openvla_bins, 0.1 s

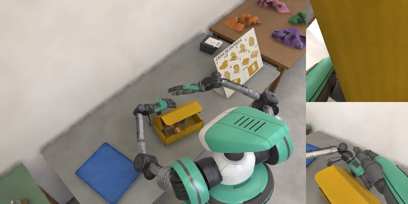R 161 2 1386, -26 80 54, -79 -50 36, 32, tips 62 100 77, 26 140 100, 5 152 104, -17 145 98, -40 123 85. L 88 56 1635, 39 28 88, -81 56 18, 96, tips 15 12 123, 21 -106 124, 4 -106 125, -13 -107 122, -28 -104 102. Base. Camera 1378, -7 -62 -78

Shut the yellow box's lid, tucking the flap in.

128 128 128 128 128 128 180 114 103 140 127 120 132 128 119 132 129 119 133 131 124 132 128 128 128 128 128 128 255 128 128 128 128 128 128 128 128 128 128 128 128 128 128 128 128 128 128
